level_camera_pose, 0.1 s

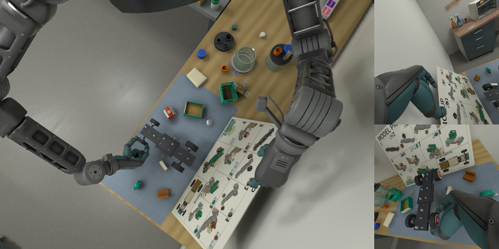R -165 948 97, 24 51 82, 70 50 -52, 17, tips 13 25 123, 16 69 125, 6 45 63, -10 43 55. L 174 633 4, 0 100 0, 32 0 95, 35, tips 15 -12 124, 15 -81 125, 7 -44 74, -10 -40 66. Base. Camera 1040, 1 99 17, 100 -1 0
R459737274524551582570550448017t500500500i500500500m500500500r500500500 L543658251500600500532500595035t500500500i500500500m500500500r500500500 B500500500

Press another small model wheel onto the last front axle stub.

R459737274524551582570550449002t502521494i502477493 L543658251500600500532500595036m500500499
